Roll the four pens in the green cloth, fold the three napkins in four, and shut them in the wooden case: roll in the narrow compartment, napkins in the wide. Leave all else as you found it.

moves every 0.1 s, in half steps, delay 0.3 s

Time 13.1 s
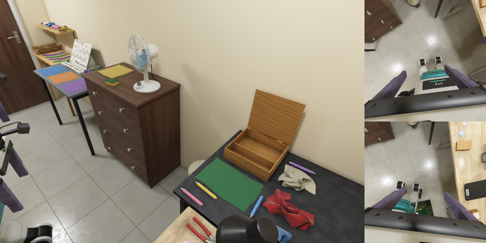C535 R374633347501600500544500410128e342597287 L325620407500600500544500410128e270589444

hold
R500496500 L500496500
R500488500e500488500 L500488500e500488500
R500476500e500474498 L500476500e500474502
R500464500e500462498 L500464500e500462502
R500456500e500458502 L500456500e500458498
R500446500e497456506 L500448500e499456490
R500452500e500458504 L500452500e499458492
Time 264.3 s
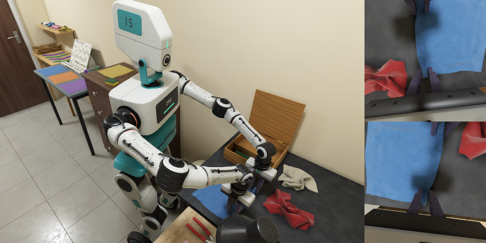C535 R554717377500600500573500432023e490619351 L587717408500600500427500568023e549635471

hold
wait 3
R498480500e500484498 L500480502
R496464500e495474493 L500462502
R490464499 L497464506
R484478500 L491480511
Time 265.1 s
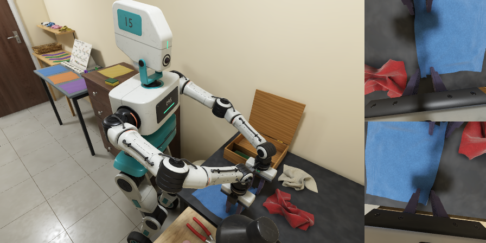C535 R554717377500600500573500432034e490619351 L587717408500600500427500568034e549635471

R473490505502500502500 L486492519
R462498514 L477496528
R449500521500500500500 L468500537
R443502526e476484481 L463502542e530498560
R443502526e477484485 L463504540e524494555
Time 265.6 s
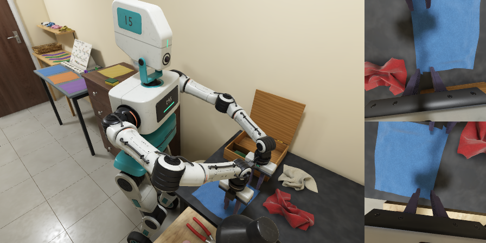C535 R550710377500600500573500432034e487614348 L585710410500600500427500568034e554631478

R449502523 L468502535
R470500515 L480500520
hold
hold
R500502500
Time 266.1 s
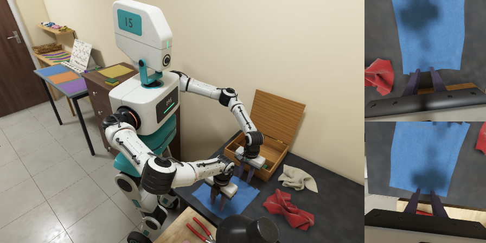C535 R536711383500600500573500432034e481611343 L576711421501600500427500568034e560631493

hold
hold
R500516500500504500500 L500516500500504500500
R500530498500508500500 L502530500500508500500
R498532498500510500500 L502534498500508500500
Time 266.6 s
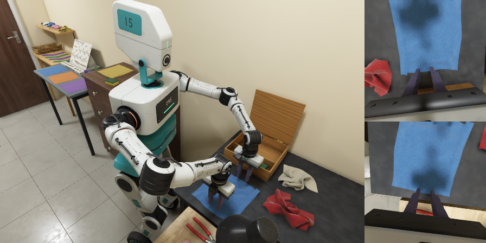C535 R535711384500600500573500432034e481611343 L575711421500600500427500568034e560631494

R498528498500508500500 L502528498500508500500
R500522500500504500500 L500522500
R500518500500502500500 L500518500
R500510500
hold
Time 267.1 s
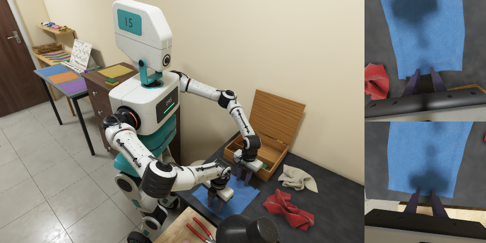C535 R535718384500600500569500427034e482615343 L575718421500600501431499573034e559635493

L500500500
hold
R500502500
L500502500
L500504500
R500504500 L500506500
L500508500
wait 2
R500504500500500500495 L500508502500500500495
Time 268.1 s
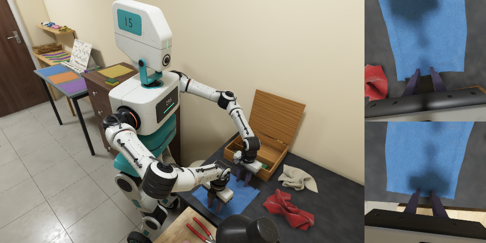C535 R535719384500600500568500427034e482616343 L575720421500600500431500573034e559636492

L500506502
R500504500500500502495
hold
hold
R500504500502500500500 L500508500
R500506500502500500495 L500508500502500502495
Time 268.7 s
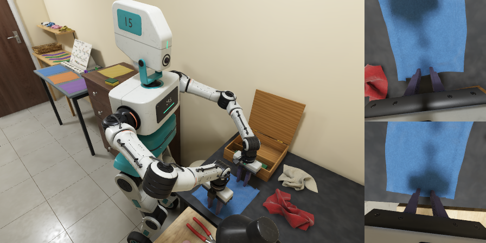C535 R535719384500600500568500427030e482616344 L575720421500600500431500573029e559636493

hold
L500508502500500500500
L500506502
R498504500500500500496 L500506502500500500496
hold
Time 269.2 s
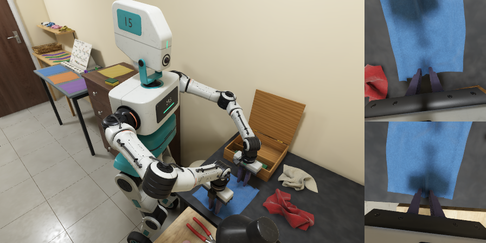C535 R535719384500600500568500427024e482617344 L575720421500600500431500573024e559636492

hold
hold
R500506500502500502496 L500506502502500502496
hold
L500506500500500500500
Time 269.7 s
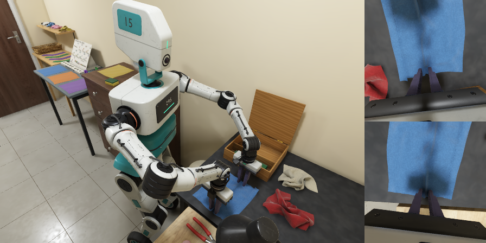C535 R535719384501600500568499427020e482616343 L575720421500600500431500573020e559636493

hold
R498506502500500500496 L500506502500500500495
hold
L500508502
hold
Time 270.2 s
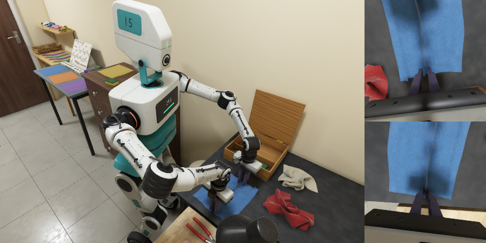C535 R535719384500600500568500427012e482617344 L575720421500600500431500573012e559636492

R498506500500500502497 L500508502502500500497
R498506500500500502497
hold
hold
R498508500502500500497 L500508502500500502497
